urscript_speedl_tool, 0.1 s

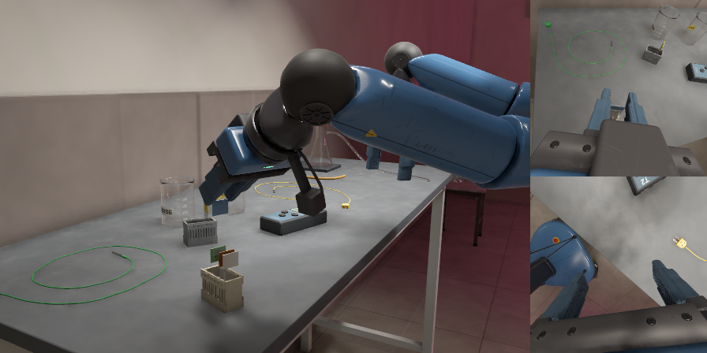R 261 181 1011, -8 100 3, -42 -6 91, 94. L -60 141 627, -50 61 62, 78 0 63, 25. Base. Camera 302, 0 19 98, 100 0 0

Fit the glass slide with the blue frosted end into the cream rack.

speedl(in_tool([0.000, 0.000, 0.000, 0.00, 0.00, 0.00]), a=5) # right
rq_move(0) # right
speedl(in_tool([-0.046, -0.004, 0.035, 0.00, 0.00, 0.00]), a=5) # left
rq_move(196) # left
set_base([0.000, 0.000, 0.00])
